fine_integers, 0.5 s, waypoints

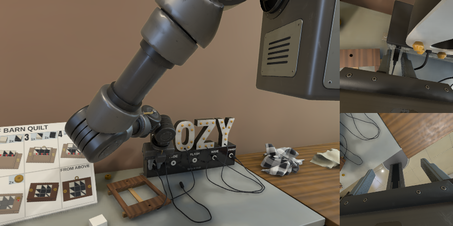R 370 -112 411, 0 0 -100, 0 -100 0, 110. L 503 412 61, 46 19 -87, 38 -93 0, 24. Camera -298 329 432, 98 3 -19, 4 -100 2
37040,-11187,41100,31413,-12,-6,11000,50345,41179,6100,-28839,-5677,-7746,2376

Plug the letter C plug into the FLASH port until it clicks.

37061,-11192,41101,31413,-1,-5,11000,47179,39295,8632,-28928,-5429,-7771,3776
